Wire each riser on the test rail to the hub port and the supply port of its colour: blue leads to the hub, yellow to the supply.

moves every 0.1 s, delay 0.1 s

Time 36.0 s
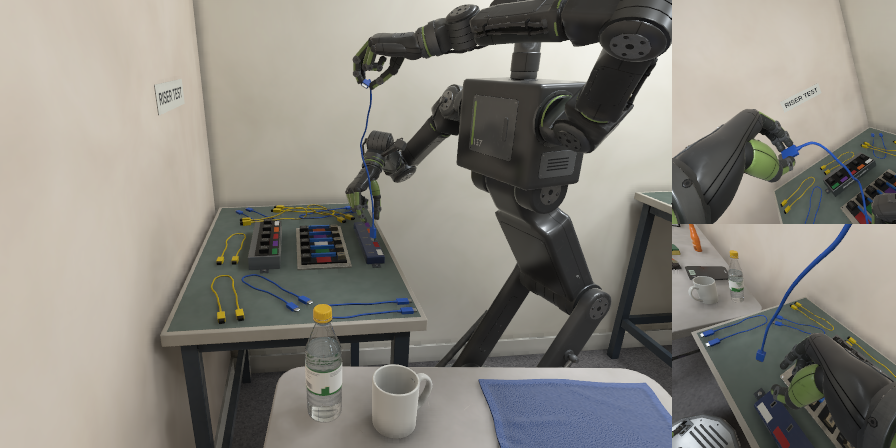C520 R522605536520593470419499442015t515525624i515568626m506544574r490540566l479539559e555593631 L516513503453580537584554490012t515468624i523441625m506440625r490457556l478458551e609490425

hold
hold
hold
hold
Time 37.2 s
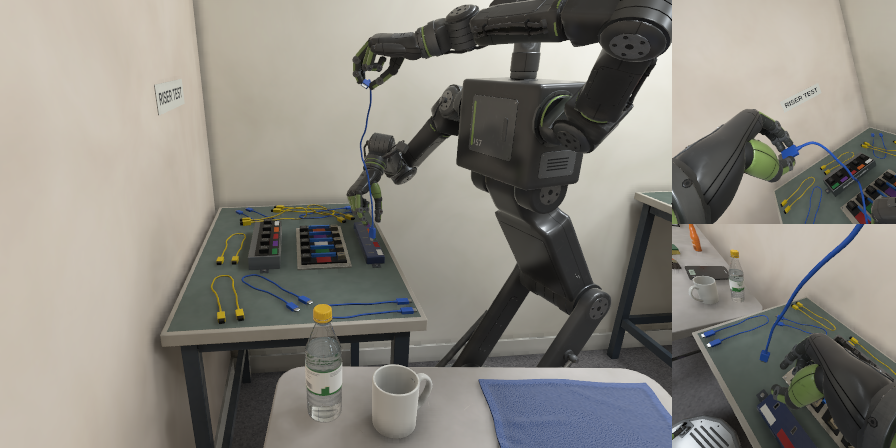C520 R522605536520593470419499441015t515525624i515568626m506544574r490540566l479539559e555593631 L516513504453580537584554490012t515468624i523441625m506440625r490457556l478458551e609490425

hold
R493500490500498500500
R487502479500497500500 Lt501487496
R492504474500496501500
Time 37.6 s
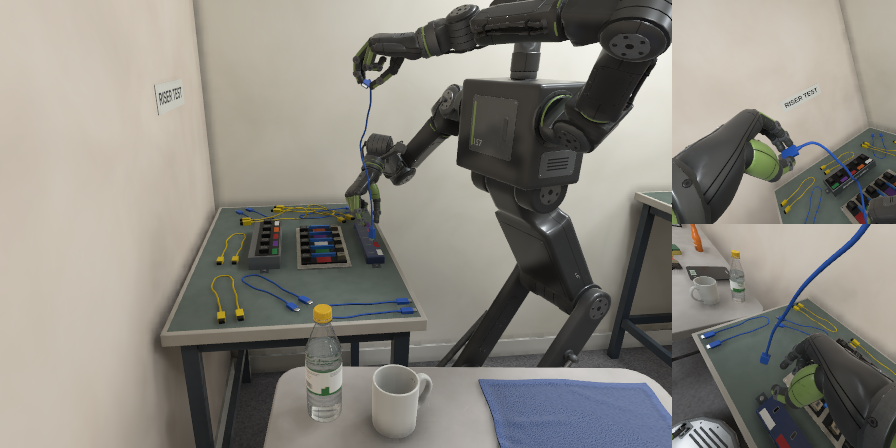C520 R519606531521593471420499440015t515525624i515568626m506544574r490540566l479539559e552594626 L516513504453580537584554490012t515468624i523441625m506440625r490457556l478458551e609490425

R501504475500496501500
R507502481
R508501489
R505499495
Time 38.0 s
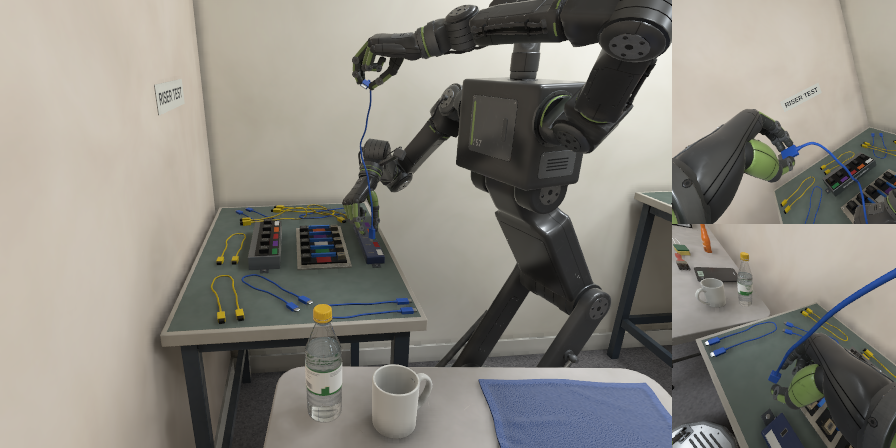C520 R520607523521594472423498437015t515525624i515568626m506544574r490540566l479539559e550597619 L516513503453580537584554490012t514468624i523441625m506440625r490457556l478458551e609489425

hold
R501499500
Rt500506500i500494500
hold
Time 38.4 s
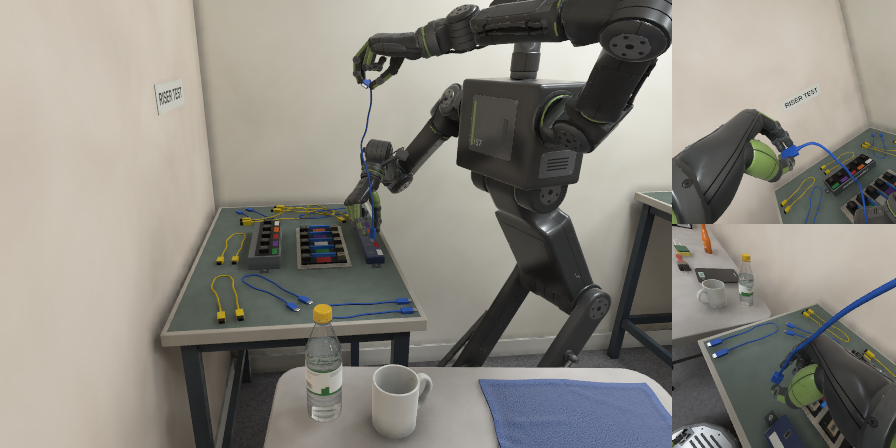C520 R521607523521594472423498437014t515527624i515567626m506544574r490540566l479539559e550597618 L516513504453580537584554490012t514468624i523441625m506440625r490457556l478458551e609490425

Rt500506500i500494500
Rt500505500i500494500
Rt500504500i501494500
Rt500505500i501493500
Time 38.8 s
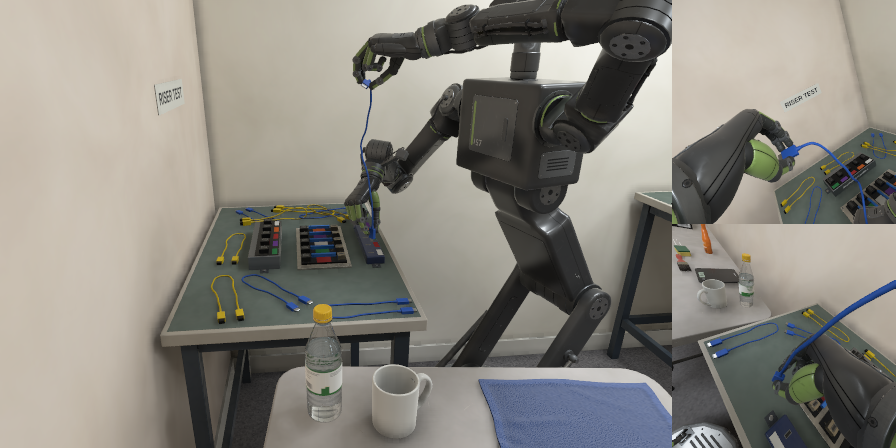C520 R521607523521594472423498437002t515534625i516558626m506544574r490540566l479539559e550597618 L516513504453580537584554490012t514468624i523441625m506440625r490457556l478458551e609490425

Rt500505500i501493500
Rt500501499i500496499
Rt501506498i501492497m500500499r500500499
Rt501512496i502488495m500500497r500500497l500500497
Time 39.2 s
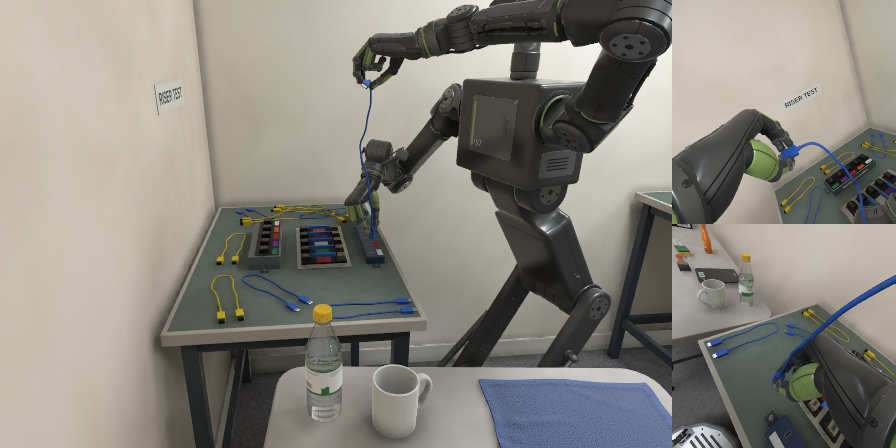C520 R521607523521594472423498437000t515534625i516555626m506544574r490540566l479539559e550597618 L516513504453580537584554490012t514468624i523441625m506440625r490457556l478458551e609490425

Rt502516494i503486494l501500497
Rm500500497r500500497
Rt502516495m500500497r500500497l501501498
Ri501485494m500500497l501501498
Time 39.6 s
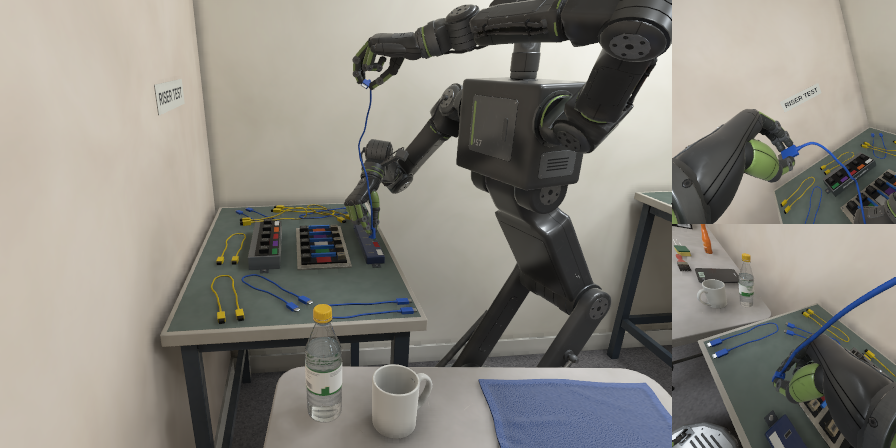C520 R521607523521594472423498437000t515536624i518555626m506544570r490540562l479540556e550597618 L516513504453580537584554490012t514468624i523441625m506440625r490457556l478458551e609490425

Rt502514495m500500497r500500497l500500498
Rt502514495m500500497l500500498
R501499501m500500497r500501497l500500498
R498494509500496500500 L501507504498500499500e496496504
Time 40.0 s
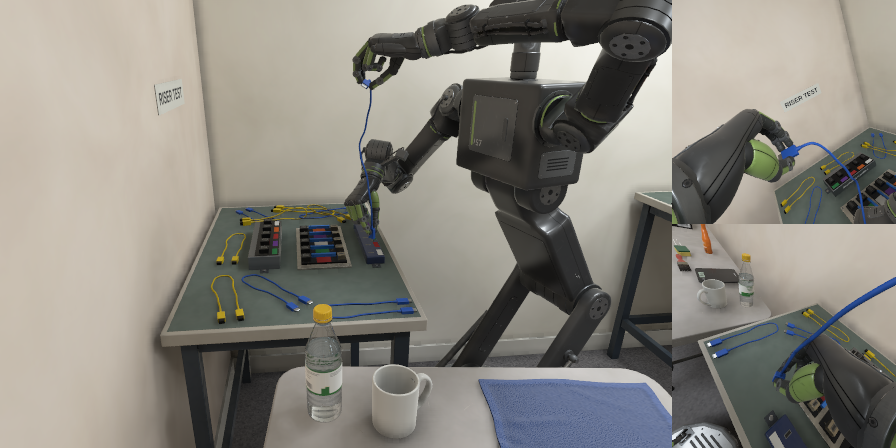C520 R521607523521594472423498437000t515536624i516555626m506544566r490540559l479540553e550597618 L516513504453580537584554490012t514468624i523441625m506440625r490457556l478458551e609490425

R495488520500490500500m500500497l500501498 L501520510495499496500e489493509
R492484532500484501500 L500532517493497494500e480492514
R491484542501480500500m500501498r499501499 L498541521492496493500e472493519
R492484548500478500500 L498545522491496492500e467493523
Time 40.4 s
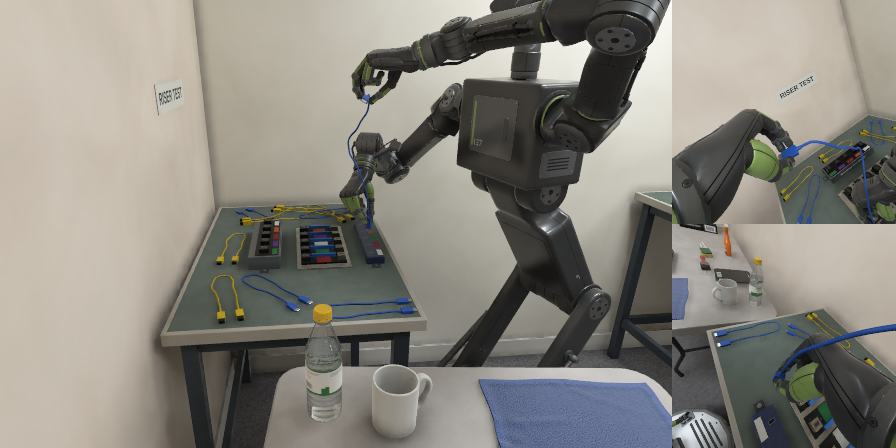C520 R518602535526594478438499422000t515536624i516555626m506544564r490541557l478541551e547587630 L516526509458587528588546489012t514468624i523441625m506440625r490457556l478458551e601486431

R493487549500478500500 L499545522491496492500e465494527
R496491549500477500500m500500499r500502499l500501499 L500545521491496492500
R499495549500477500500 L500546521490496492500
R500501548500477500500 L499545520490496492500
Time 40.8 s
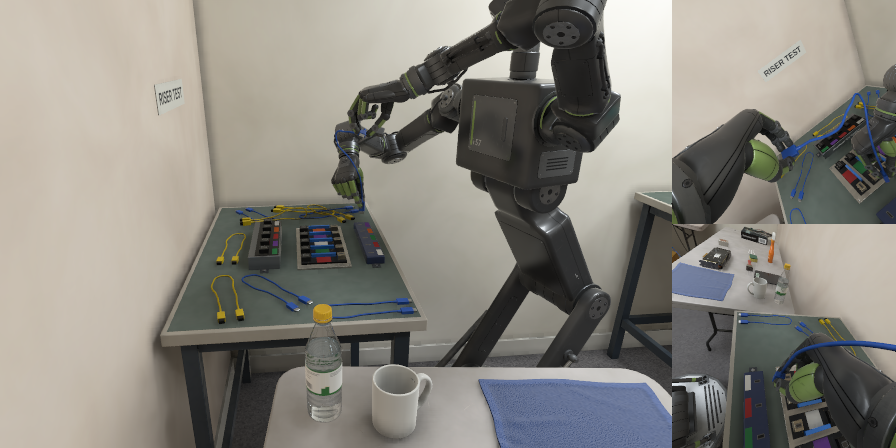C520 R515599557532594488466499406000t515536624i516555626m506545563r490543556l478542551e550575644 L515546518468594513594533488012t514468624i523441625m506440625r490457556l478458551e585485443

R502508547501477500500 L499545521491496492500
R506519538501478500500 L499545520491496492500e466507542
R509529525500480500500 L499545520491496492500e468509544
R510531509500483500500 L500541518492496493500e472513542
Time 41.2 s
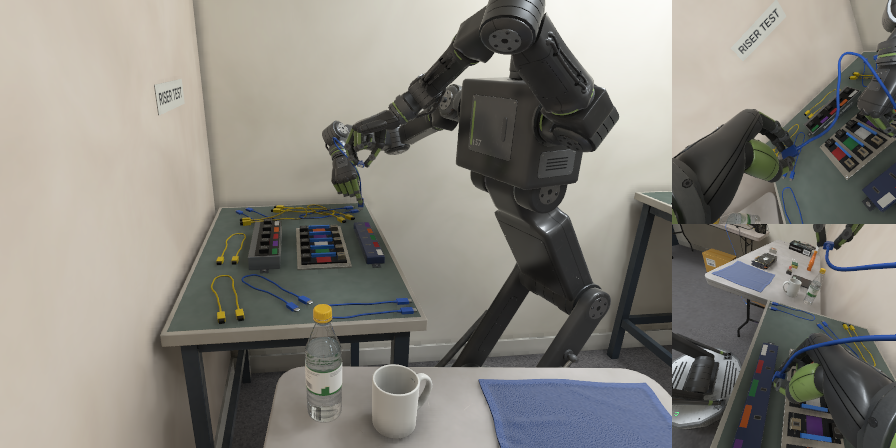C520 R517607575534594499497499400000t515536624i516555626m506545563r490543556l478542550e553572649 L514567527480598498598520491012t514468624i523441625m506440625r490457556l478458551e570488461

R509527496501487501500 L500537516493497494500e474519534
R507520490501493501500 L500528512494498495500e478524521
R506514490 L500519508496499497500e482526510
R504509493 L501510505498499498500e488521503
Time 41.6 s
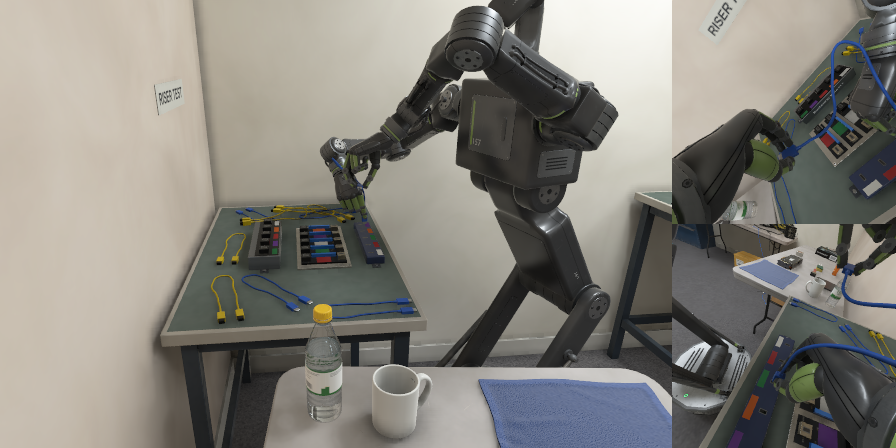C520 R520617572534594503510500400000t515536624i516555626m506545563r490543556l478542550e553577645 L514580532488599489599511493012t514468624i523441625m506440625r490457556l478458551e561497470

R503503496 L502504502e493514499
Le496508499
L501499500
hold
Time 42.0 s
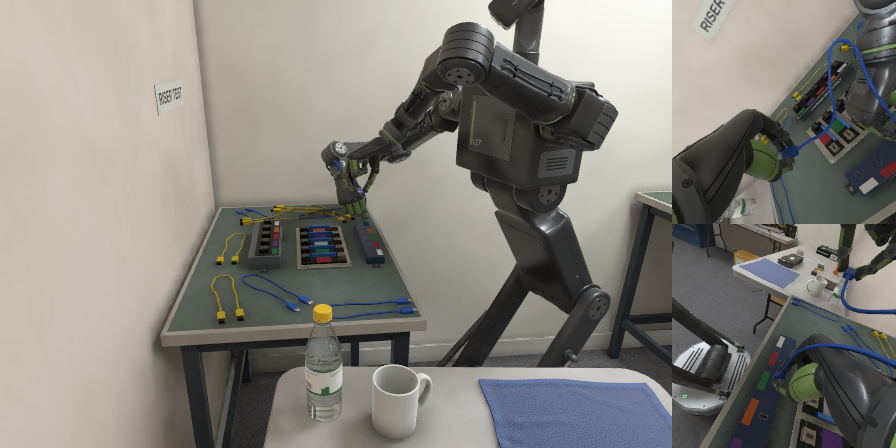C520 R520618572534594503510500400000t515536624i516555626m506545563r490543556l478542550e553578645 L514581533489599488599510493012t514468624i523441625m506440625r490457556l478458551e559501470

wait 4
L502498499
hold
L502499499
hold
hold
R501504498500501500500
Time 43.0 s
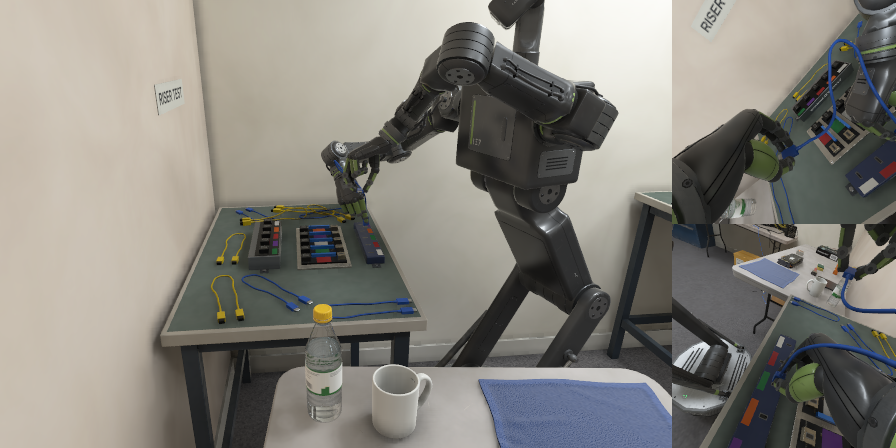C520 R520618572534594503509500400000t515536624i516555626m506545563r490543556l478542550e553578645 L514581533489599488599510493012t514468624i523441625m506440625r490457556l478458551e559501470

R501509497499503500500 Lm500507497
R501511497499504501500
R500511498499503501500
R500509498499502501500
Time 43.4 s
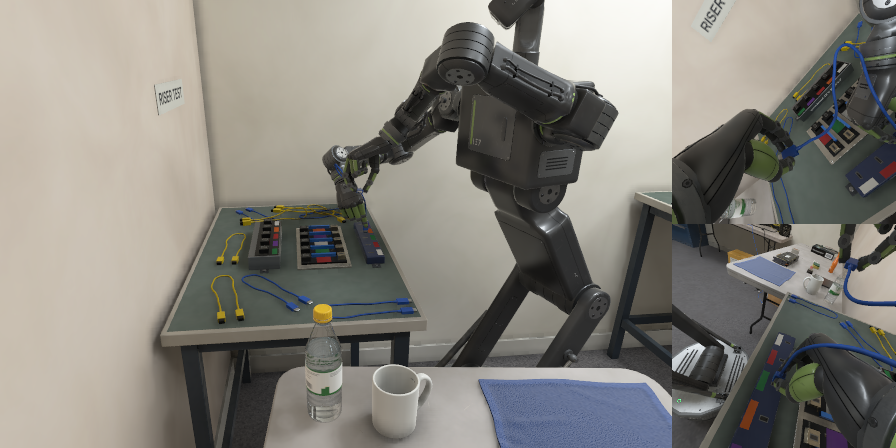C520 R520623571534594501505499400000t515536624i516555626m506545563r490543556l478542550e555580644 L514581533489599488599510493012t514468624i523441625m506440625r490457556l478458551e559501470

R501507498
R501504499
R501504500
R501503500
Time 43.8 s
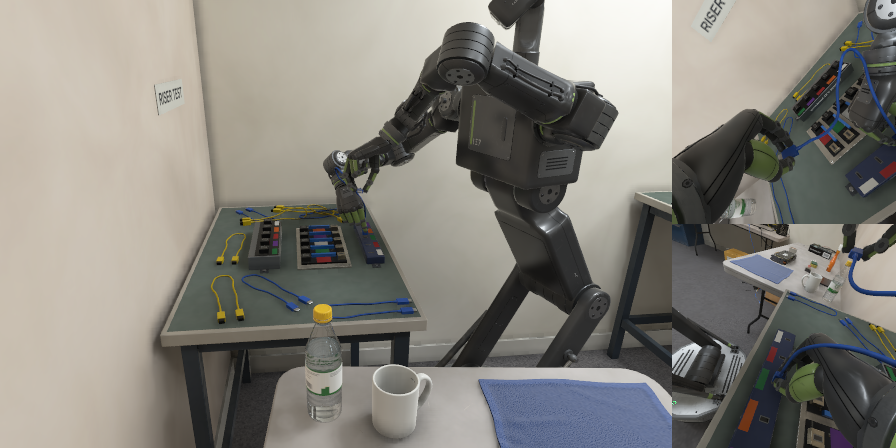C520 R520625570533594500504498400000t515536624i516555626m506545563r490543556l478542550e556581644 L514581533489599488599510493012t514468624i523441625m506440625r490457556l478458551e559501470

R501504499
R501505499
R501506500 L501499499
hold
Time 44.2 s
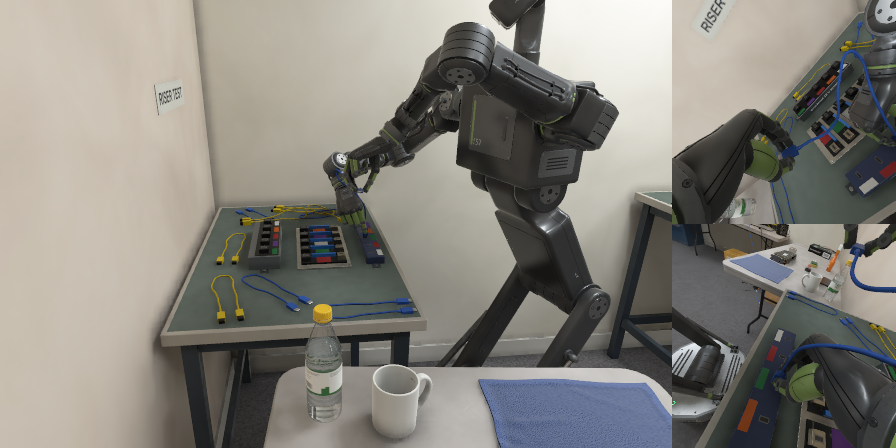C520 R520626570533594499504498400000t516537624i516555626m506545563r490543556l478542550e556581644 L514581533489599488599511493012t514468624i523441625m506440625r490457556l478458551e559501470

hold
hold
R502506502t502520492i504479491l500500501
R503508503t502522491i504478490
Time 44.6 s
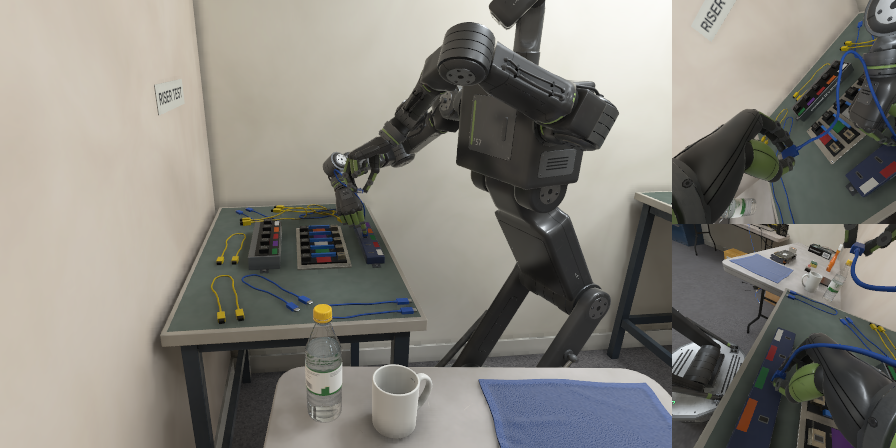C520 R520627570533594499504498400000t516537624i516555626m506545563r490543556l478542551e556581644 L514581533489599488599510493012t514468624i523441625m506440625r490457556l478458551e559501470

R503508502i504477490
R503507502t502521492l501500500
hold
Ri503476489
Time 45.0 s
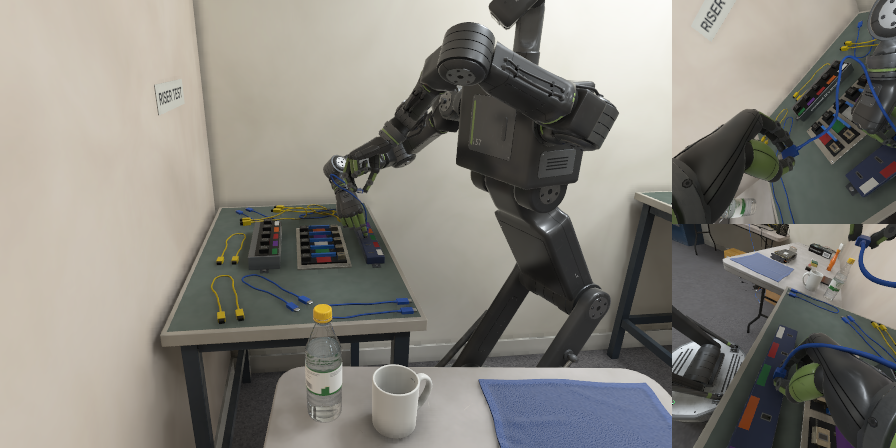C520 R520629571533594499504498400000t516538623i517556626m506545562r490543556l478542551e557582644 L514581533489599488599510493012t514468624i523441625m506440625r490457556l478458551e559501470

hold
hold
hold
R501500500
R501499499t502515494i502481492
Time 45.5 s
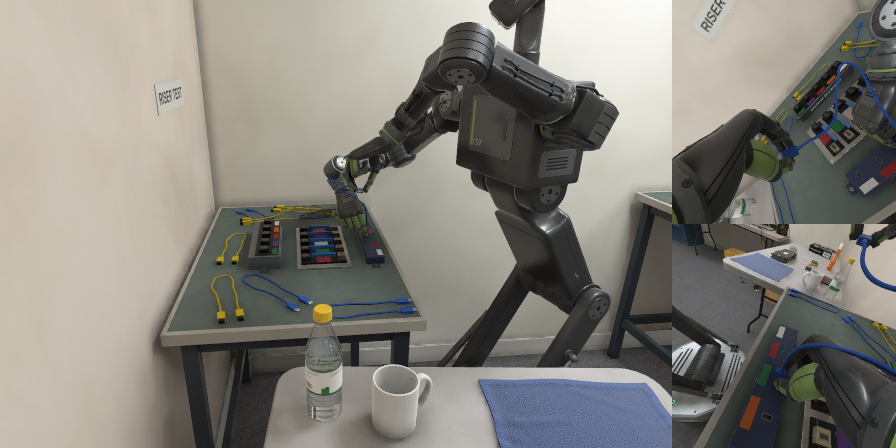C520 R520629571533594499504498400000t515538624i517555626m506545562r490543556l478542551e556582644 L514581533489599488599510493012t514468624i523441625m506440625r490457556l478458551e559501470

R501499499t501505498i501494498
Rt500499500i501501500
Rt501497500i501503500
Rt500497500i500504500
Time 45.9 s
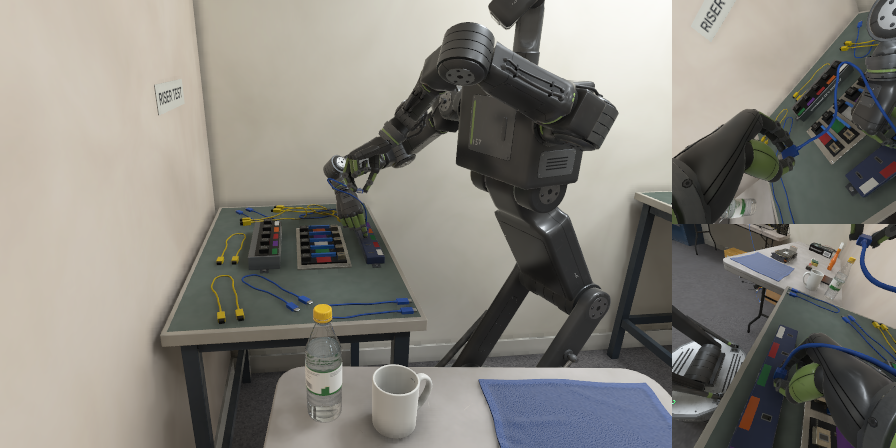C520 R520629571533594500504498400001t515535624i517558626m506545562r490543556l478542551e556582644 L514581533489599488599510493012t514468624i523441625m506440625r490457556l478458551e559501470

hold
Rt500499500i499504500m500500501r500499501l500500501
Ri499502499m500499505r500498503l500498503
R502497499m500497506r500497504l501497504 Lt503488496
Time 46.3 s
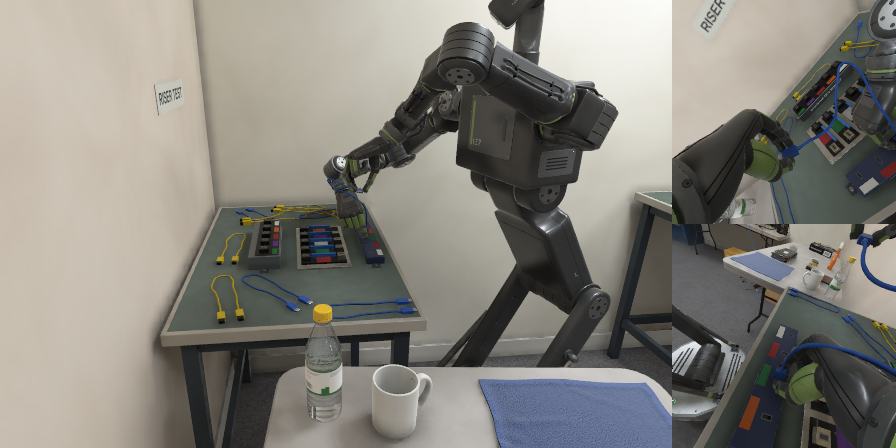C520 R520629571533594500504498400004t515534624i516561626m506544564r490542557l478541552e556582644 L514581533489599488599510493012t514468624i523441625m506440625r490457556l478458551e559501470

R502491499500498504500m500499507r500499506l500499504
R502485500501497508500t500499501i500499500m500500504r500499505l500500503
R503482500501497510500m500500503r500499503l500500503
R503483499500497509500m500500502r500500502
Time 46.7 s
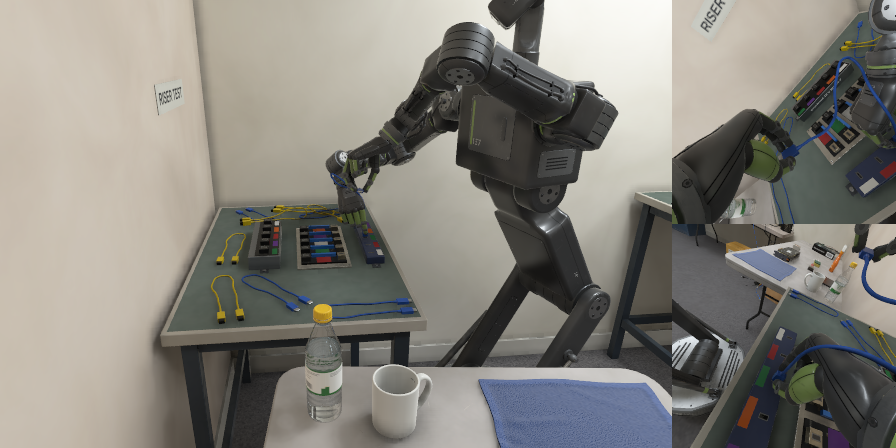C520 R520624571524597501508500400004t515533624i516561625m506543571r490540564l478540557e557579646 L514581533489599488599510493012t515468624i523441625m506441625r490457556l478458551e559501470

R502488499500498506500m500500502r500500502
R502494499m500500502l501500501 Lt501487496
R501497499500499501500m500501502l501500501
R501498499
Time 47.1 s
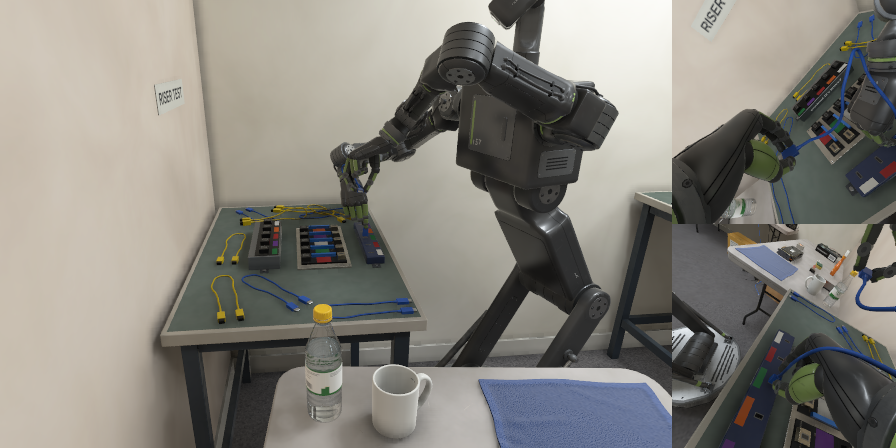C520 R520621571519598502510500400004t515533625i516561625m507543573r490540565l479540559e557577648 L514581533489599488599510493012t515468624i523441625m506441625r490457556l478458551e559501470

Rl500499501
hold
R502499500t500506500i500496500l500500501
hold
Rt500506500i500495500
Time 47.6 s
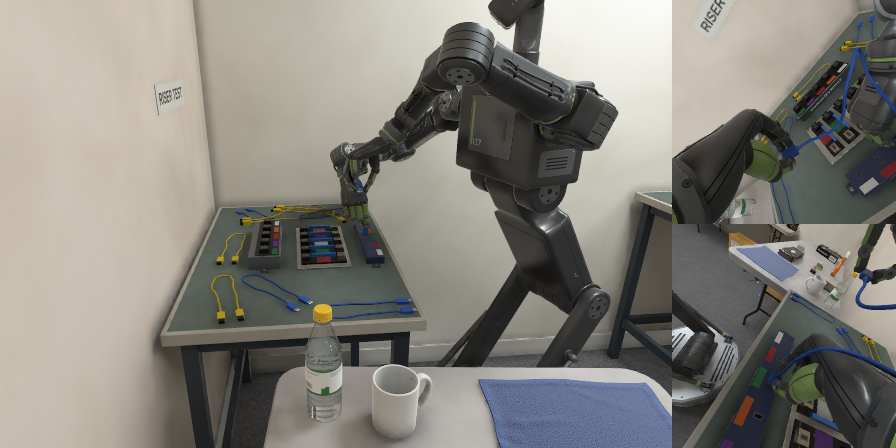C520 R520621571518598502510500401001t515535625i516559625m506544574r490540566l479539560e557577648 L514581533489599488599510493012t515468624i523441625m506441625r490457556l478458551e559501470

Rt500506500i501495500
Rt500506500i501495500
Rt500505499i501495499l500500499 Lt500487496
Rt500508497i501492497m500500497r500501498l500500498
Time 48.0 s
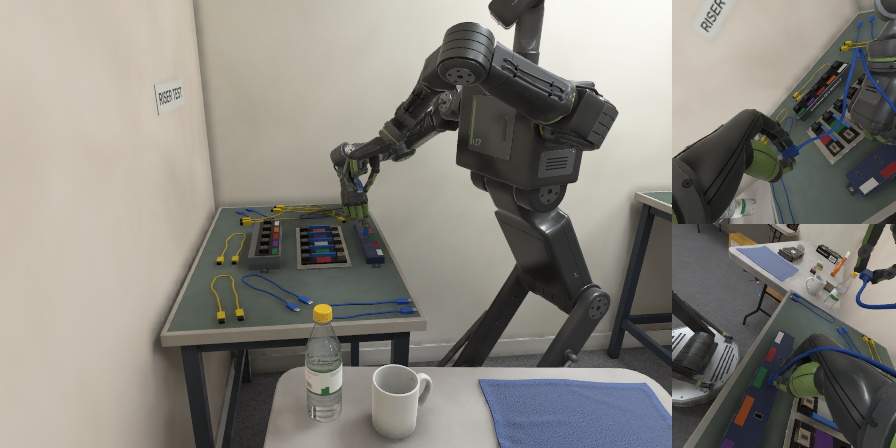C520 R520621571518598502510500401000t515539626i516556626m506544574r490540566l479539560e557577648 L514581533489599488599510493012t515468624i523441625m506441625r490457556l478458551e559501470

R501501499t500509497r500500497l501500497
R501503499m500500497r500500497
R501505500i501492498m500500497r500500497l501500498
R501506500m500500497l500500498
